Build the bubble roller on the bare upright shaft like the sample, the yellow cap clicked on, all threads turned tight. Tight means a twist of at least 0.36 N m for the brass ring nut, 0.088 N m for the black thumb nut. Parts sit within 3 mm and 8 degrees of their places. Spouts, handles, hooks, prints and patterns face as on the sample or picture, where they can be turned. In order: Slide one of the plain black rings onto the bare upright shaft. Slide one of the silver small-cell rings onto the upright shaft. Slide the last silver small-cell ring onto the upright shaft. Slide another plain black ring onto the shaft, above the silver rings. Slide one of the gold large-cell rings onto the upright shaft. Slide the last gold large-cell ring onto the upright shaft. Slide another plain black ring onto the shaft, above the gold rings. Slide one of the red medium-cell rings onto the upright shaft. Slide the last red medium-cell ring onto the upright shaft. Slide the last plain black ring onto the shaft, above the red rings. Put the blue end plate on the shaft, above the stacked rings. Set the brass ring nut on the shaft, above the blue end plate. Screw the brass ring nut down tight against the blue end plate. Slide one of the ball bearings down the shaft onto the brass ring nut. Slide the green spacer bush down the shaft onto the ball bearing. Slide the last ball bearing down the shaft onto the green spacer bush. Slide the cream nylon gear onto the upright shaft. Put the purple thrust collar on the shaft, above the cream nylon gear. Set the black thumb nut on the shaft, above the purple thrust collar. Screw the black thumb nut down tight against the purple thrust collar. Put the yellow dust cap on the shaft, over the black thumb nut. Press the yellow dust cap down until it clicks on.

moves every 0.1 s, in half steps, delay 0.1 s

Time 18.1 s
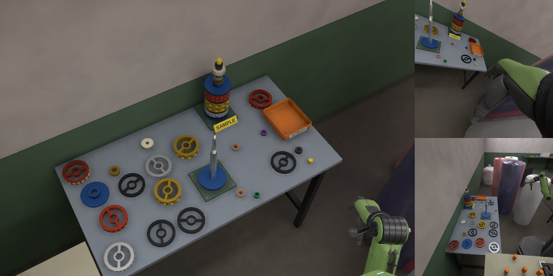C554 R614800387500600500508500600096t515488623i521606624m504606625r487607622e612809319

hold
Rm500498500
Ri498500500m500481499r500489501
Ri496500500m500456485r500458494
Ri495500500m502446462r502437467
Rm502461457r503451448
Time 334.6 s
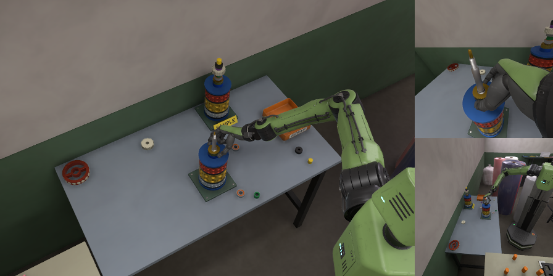C554 R514838483444575464445499584031t515515625i515578626m506543574r490541566e615763469

Rt500504500i500494500
Rt500505500
Rt500505500i500494500
R499498498t500504500i500499500
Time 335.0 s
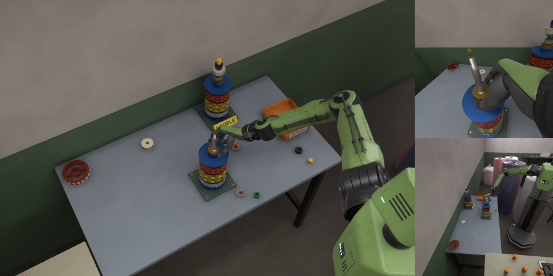C554 R514838483444575464445499584026t515518625i515575626m506543574r490541566e615763469

Rt500512498i501487497m500500499r500500499
Rt503529492i504470490m500500497r500500497
Rt505543483i507457480
Rt505543481i507456479m500500497r500500497
Rt506544481i507455479m500500497r500500497
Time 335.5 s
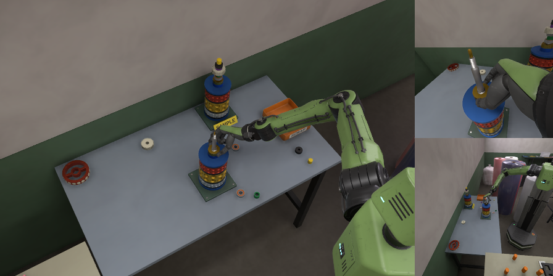C554 R514838483444575464445499584022t514521624i515573625m507543571r490541563e615763469

Rm500500497
Ri507454478m500500497r500500497
Rm500500497
Ri507454478m500500497r500501497
hold
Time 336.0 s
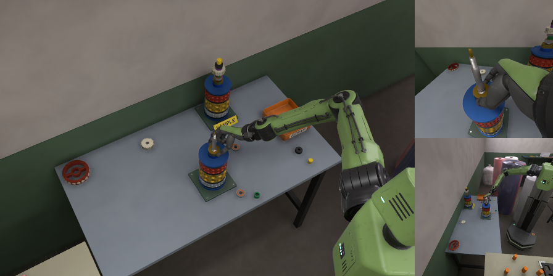C554 R514838483444575464445499584021t514522624i516573625m507543567r490541559e615763469

R500500500500504500500m500501498r500501498
R500500500499512498500
R499498498499520498500
R499500498501526497500m500501498r500501499
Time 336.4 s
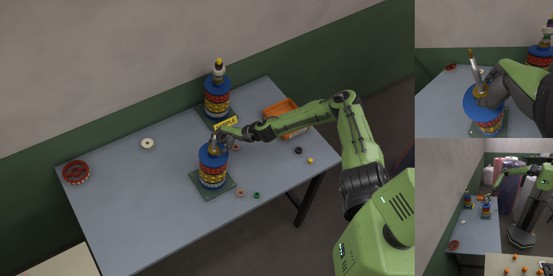C554 R514838483443575467450500587022t514522624i516573625m507544564r490542557e615763469

R499500496500530500500
R499500496501530502500
R499500496501530502500
R499502496501532504500t511542482i507455479
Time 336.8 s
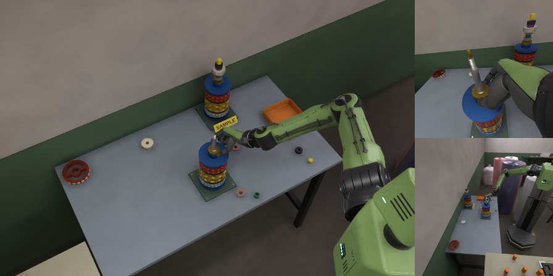C554 R515838483437575480469500595021t511523624i516572625m507545562r490543556e616765468

R497502497501532504500
R495502497501532502500
R492502496500530500500t509541482i507456479
R485500492500522500500i507461481
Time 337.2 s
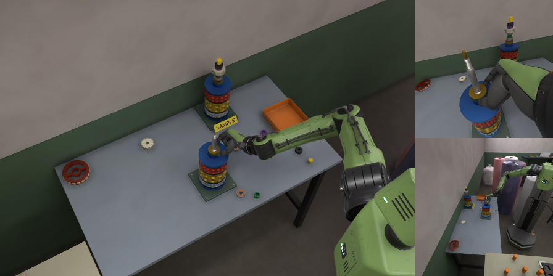C554 R517838483433574495492499600016t510525623i515567624m507545562r490543556e618774464

R481500494500514500500
R479500494500510500500t514535485
R479498494500508500500t513534486
R480498496500508500500
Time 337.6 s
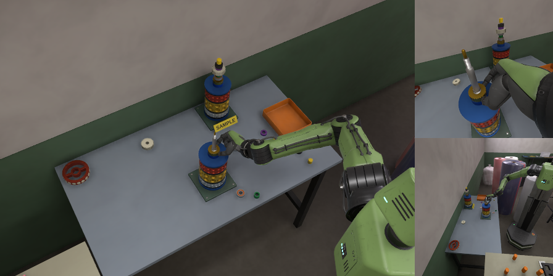C554 R517838483434575503504499600011t505531621i516567624m507545562r490543556e618782460

R480498496498510501500
R479498494497518499500
R475496496495524497500
R470494493495522497500
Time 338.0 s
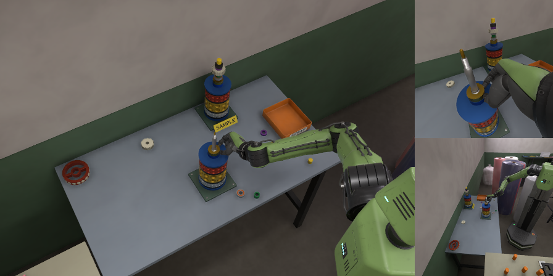C554 R518838483437577510516500599000t503539619i516562623m507545562r490543556e616788457

R473494494496516499500t515523489
R473494496
hold
Rt516518492i506468483
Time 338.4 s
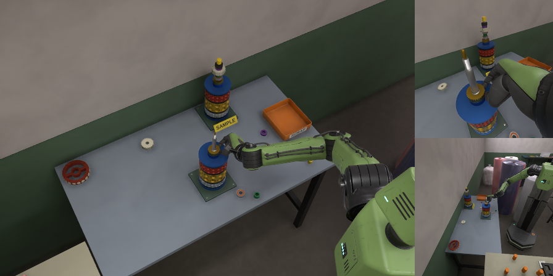C554 R517839482441579515528502596000t502544617i516561623m507545562r490543556e612794453

hold
R473494496t516518492i506468483
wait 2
R491502499499500498500
hold
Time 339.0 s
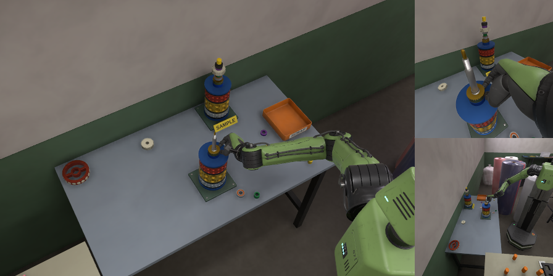C554 R518839483441579515528502596000t503545616i516560623m507545562r490543556e612794453

Rt511518491i508465480
Rt508515493i507467482
Rt508514492
R486498490t507510494i506471485m500501498r500501498
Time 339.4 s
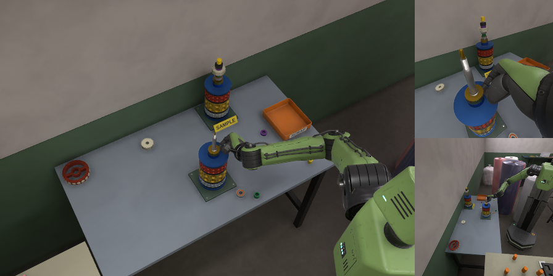C554 R518839484442580517529501596000t510553615i517555623m507545562r490543556e612794453

R484498489499496503500t506503498i505478491
R475492487500492506500t505496501i503486495m500501497r500501498
R468488486499490509500t504489504i502494499r499501498
R468490486t505494503i503488497m499500500r499501499
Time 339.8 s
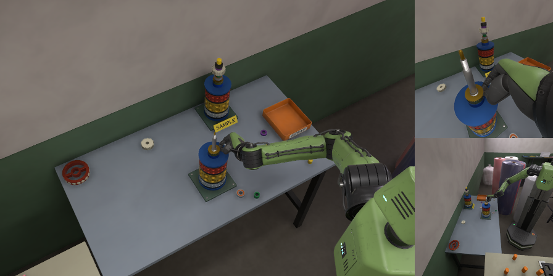C554 R518839483440579516528502596000t511551615i517557624m507546559r490544554e612793453

Rt507508496i506472485m500499503r500500502
Rt509518490i508461475
hold
R494500494500500500500i509461475 B500500500
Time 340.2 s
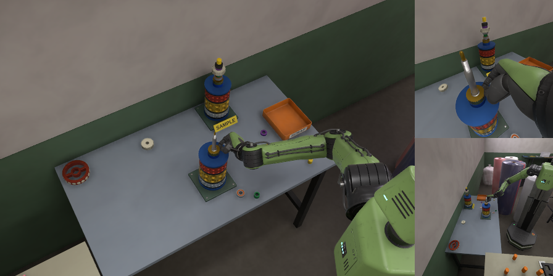C554 R517839484440578515527502596000t511555614i516558625m507545561r490544555e612793453

Rt508515491m500500501
Rt509517491i509462476
Ri508462476
R490496491t509517490
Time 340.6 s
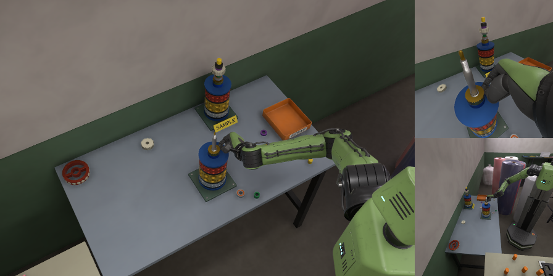C554 R518839484440579516528502596000t510555615i516556624m507545562r490544556e612793454

Rt509518489i508461475
R496500495500500500500t509517489i508462476 B500500500
R496498495
Rt509516488i508464477
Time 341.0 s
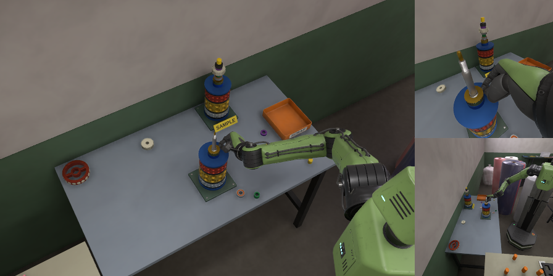C554 R518839485441579517529501596000t509555615i517553623m507546562r490544556e613792454

Ri509465477
Rt509516488i509466478r500499500
Rt507506495i507477488m500499503r500499502
Rt503481504i502504501m500500505r500497506
Rt503465506i501526505m500499508r500499507
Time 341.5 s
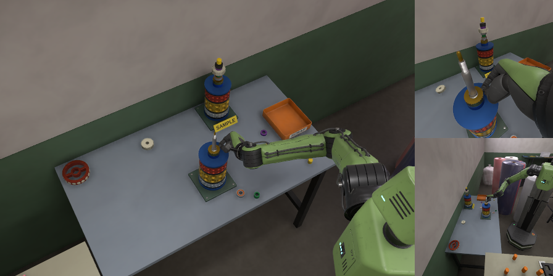C554 R518839485441579517529501596000t509554614i517552623m507545562r490543556e613792454

Rt501465506i501530505r500499506
Rt502467506i499524502m499500506r500499505
Rt507469506i499507499m500499505
Rt511482503i499499498
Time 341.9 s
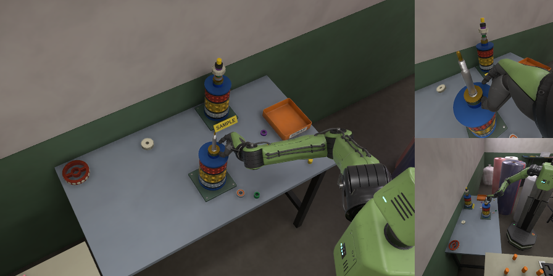C554 R518839484440578516528501596026t508521620i517581629m506544571r490541564e613792454

Rt506494503i499498499
Rt501505501i499499499
R504500501t497509500
Rt498507500i500499499
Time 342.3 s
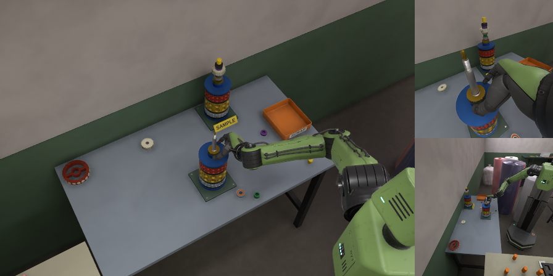C554 R517839484440578516528502596040t517507624i516580627m507543574r490540566e612793454

R497500499500498500500t499504500
R487496494502486506500t500504501i499499499
R478492491503476508500t501504501
R483494493503470508500
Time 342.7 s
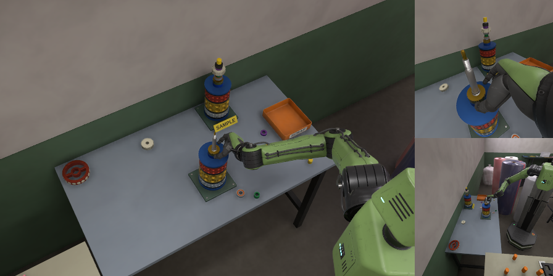C554 R516838483438577514524502597032t514514624i516578626m507543574r490540566e613791455

R494498500504468507500t501501500
R499498504502466506500
R501500504501464504500t500499500
R499500503501464502500
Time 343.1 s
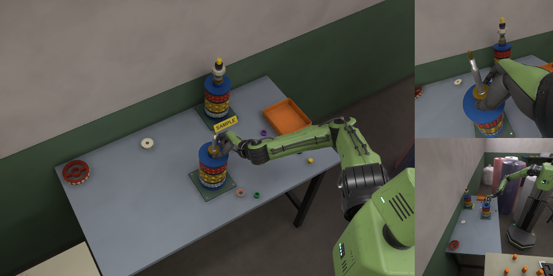C554 R514837482433574500500500600030t515516624i515578625m507543574r490540566e617782460

R497500503500464500500
R497500503499464498500
R499500504499464496500
R499500504499464498500
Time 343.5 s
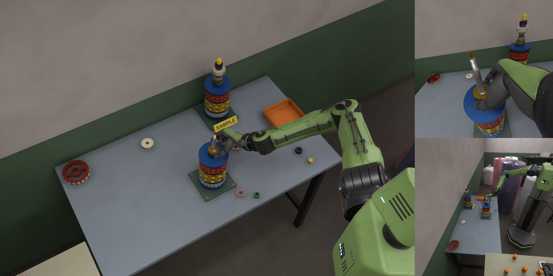C554 R514838482435574482473500596030t515515624i515578625m507543574r490540566e617769466

R499500503500464500500
R499500503501470502500
R501498502501478502500
R500498500501488502500
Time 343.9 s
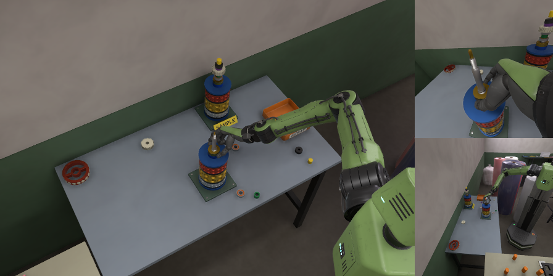C554 R514838483442574466449500586030t515515624i515578625m507543574r490540566e615763469

hold
hold
R500500500500500500500t500504500i500497500
Rt500505500i500495500
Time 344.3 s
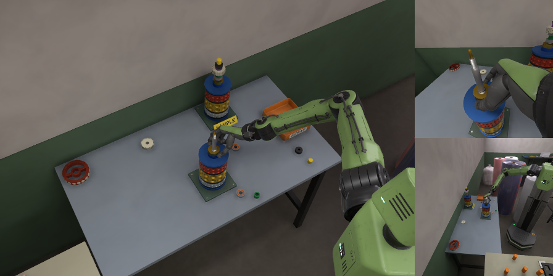C554 R514838483444574463444499583030t515515624i515578625m507543574r490540566e615763469

Rt500505500i500495500
Rt500504500i501500500
Rt500506499i501493499
Rt502523494i503476494m500500497r500500498
Rt504538486i505461485r500500497
Rt505543482i507457481m500500497r500500497
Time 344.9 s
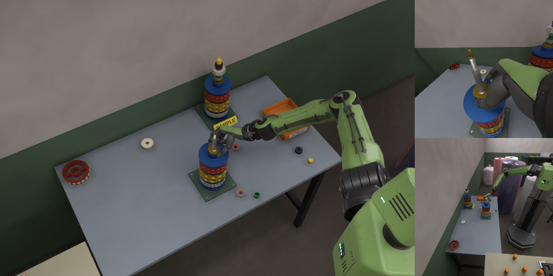C554 R514838483444574463444499583023t515521624i515574625m507543574r490540565e615763469

Rt505544481i506456480m500500497r500500497
Rm500500497r500500497
Rm500500497r500500497
Rm500500497r500501497
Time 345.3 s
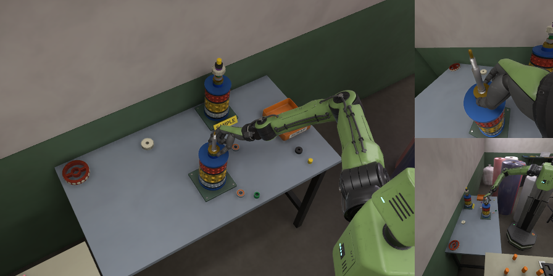C554 R514838482444574463444500583021t514523624i515574625m507543569r490540561e615763469

hold
Rt506543481m500500497r500501497
R500500500499506498500
R500500500499512498500
R499500498501518497500t507543481m500501498r500501499
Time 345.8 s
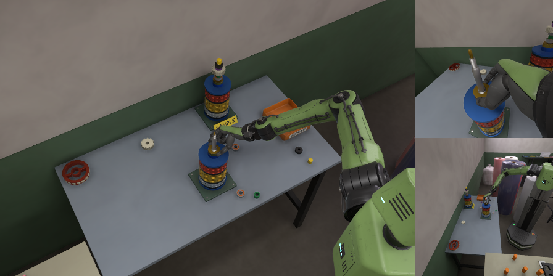C554 R514838482444574463445500584021t514523624i515574625m507543565r490542557e615762469

R499500498501522497500
R500502500500524500500
R500502500501524502500
R499500498501524502500
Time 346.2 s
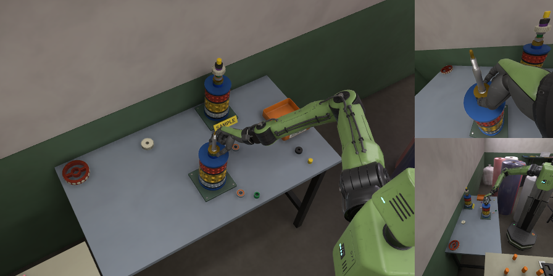C554 R514838482440575471457501590021t512523624i516574625m507544563r490542556e615763469

R495502497501522502500
R495502497501522502500t511542482m500501500r500501500
R497500497501524502500
R495502497501524502500
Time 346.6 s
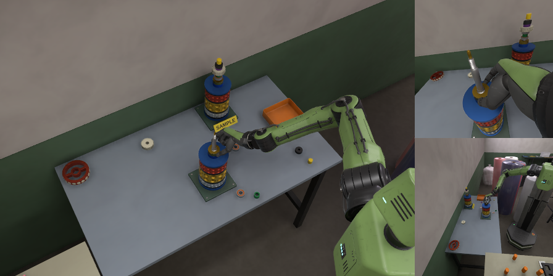C554 R515837482436574481473500596020t511524624i516574625m507545563r490543556e617767467

R495502497501524502500
R494502496501524502500
R490500495500524500500t509541482
R484500495500522500500
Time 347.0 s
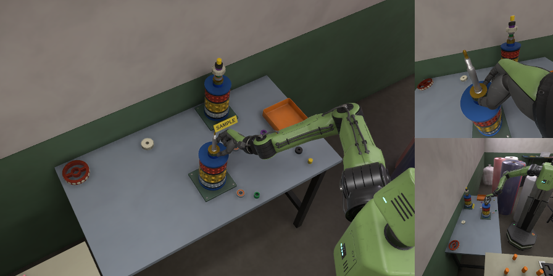C554 R516838483433574493490500599017t511526623i515570624m507545563r490543556e618774464

R481500494500520500500
R480498492499520498500
R478498492497520499500t515535485
R477498495497520499500t513533486i506463482
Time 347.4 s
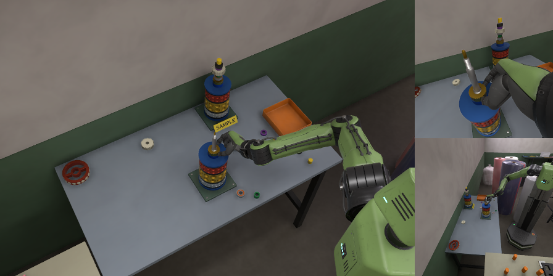C554 R517838482434575504507500600010t505532621i515568624m507545563r490543556e617784459

R472494492496518499500t514525489i506469485
R472494492496516499500t515524489i506468484
R473494494496510499500
R472492497499504503500
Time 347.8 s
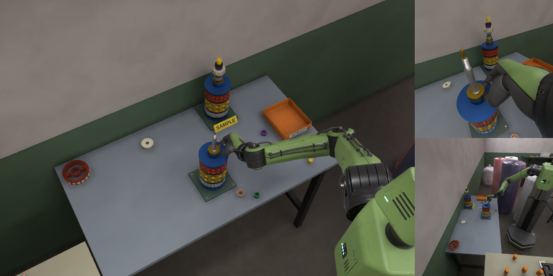C554 R518839482438578513523502597000t503542618i516563623m507545563r490543556e614792454

hold
hold
R491502499500500500500
hold
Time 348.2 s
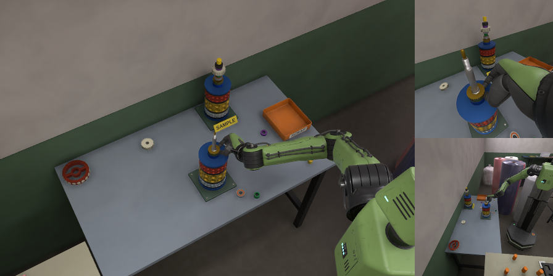C554 R517839482439578514526503596000t503543618i516562623m507545563r490543556e612794453

Rt513522490i507466482
Rt507514494i506471485
R482496491t507512495i505472486
Rt508514493i506470484
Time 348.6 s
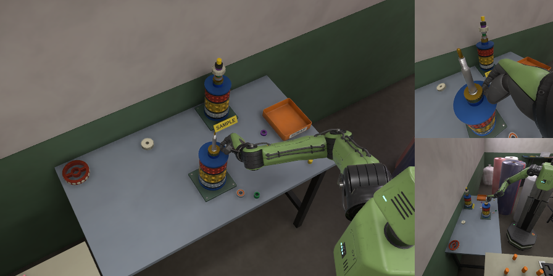C554 R519839483441579516528502596000t511553615i517556622m507545563r490543556e613793453

Rt507511495i505474487r500499501
R480496492t507508496i505476489m500499501
Rt507505497i505480491r500499501
Rt505494501i503491496m500500502r500499503
Rt504474506i501512503m500500505r500498506
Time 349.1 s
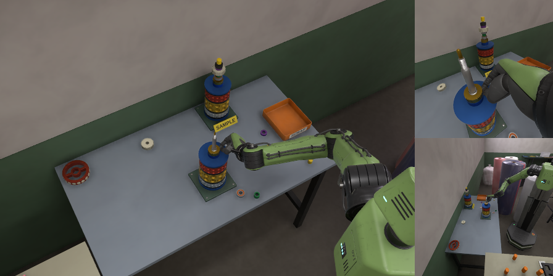C554 R519839483440579516528502596000t510552617i516555623m507544564r490542557e613793454

Rt502463506i500525504m499499509r500498508
Rt503464506i499526503r500499506
Rt505461507i499514500m500500505
Rt509464505i499503499
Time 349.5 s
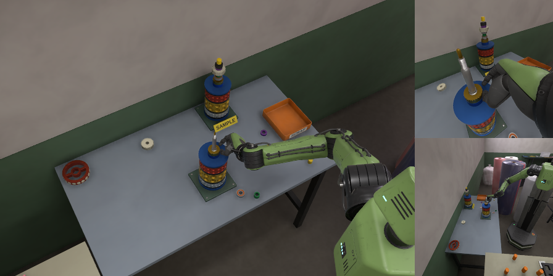C554 R519839483440579515527502596010t507536618i516578627m506543572r490540565e613793454

Rt504489501i499499499
R503500501500500500500t501504501
R505500503t499509501i500499500
Rt499507501i500499500
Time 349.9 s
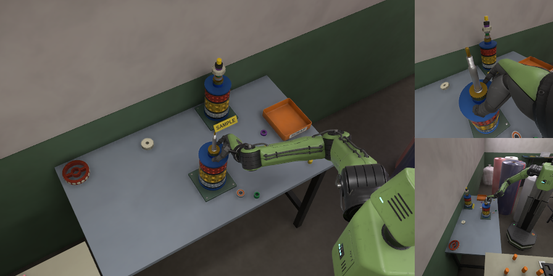C554 R516839482440578514526502596041t516506623i515580626m506544574r490540566e612793453

Rt500504500
Rt500503500
R499498498
Ri500499499
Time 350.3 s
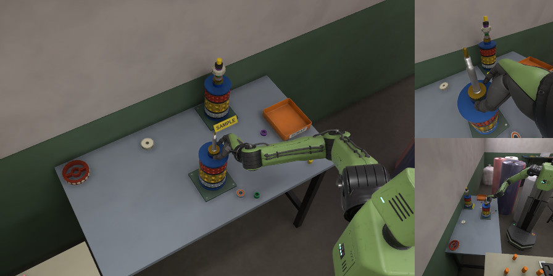C554 R516839482440578515526502596033t515514624i515580626m506544574r490540566e612793453

hold
hold
hold
R497500499
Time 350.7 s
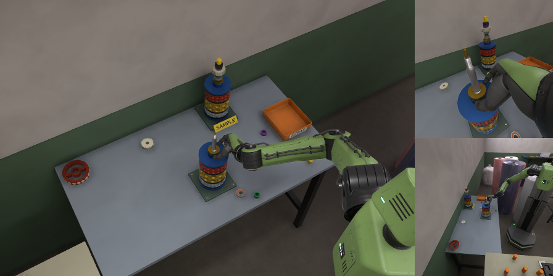C554 R517839482440578515526502596031t515515624i515579625m506544574r490540566e612793453

hold
hold
hold
R500500500503490501500
R498500501503482503500
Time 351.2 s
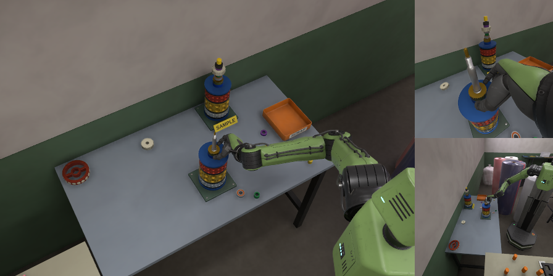C554 R516839482440578514526502596031t515515624i515579625m506544574r490540566e612794453

R498498501504476505500
R497498503504470507500
R494498502503468508500
R494498502500468506500
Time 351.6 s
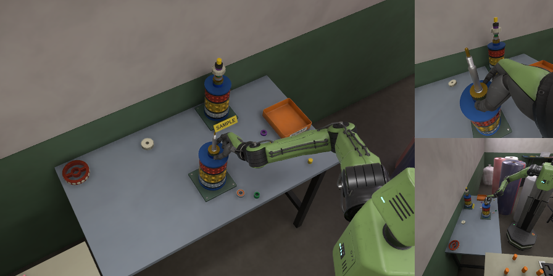C554 R515838482435576506509500600031t515515624i515579625m506544574r490540566e616786458

R494498502501466504500
R494498502501468502500
R496498501500474500500
R499498503500480500500
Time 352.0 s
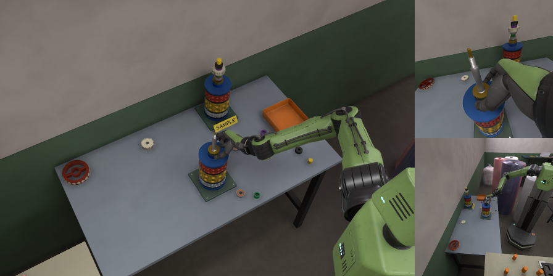C554 R514838482433574490484500599031t515515624i515579625m506544574r490540566e618774464

R501498502498488501500
R500498500
hold
hold
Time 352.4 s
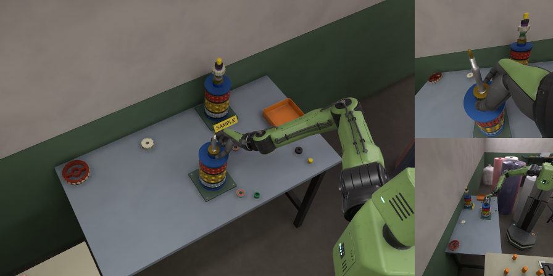C554 R514838482435574482474501597031t515515624i515579625m506544574r490540566e617769466

Rt500505500i499496500
hold
Ri500496500
Rt500504500i500501500
hold
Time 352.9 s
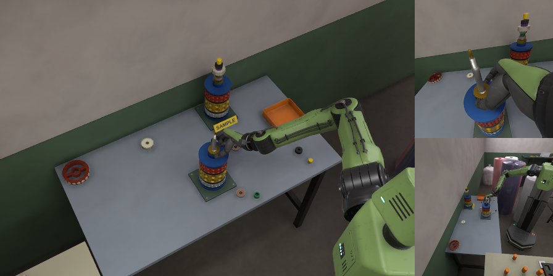C554 R514838482435574482474500597025t515519624i515576625m507544574r490540566e617769466

Rt500499500
Rt501515497i502483497m500500499r500500499
Rt503531490i504467490m500500497r500500497
Rt505543482i507457482
Rm500500497r500500497
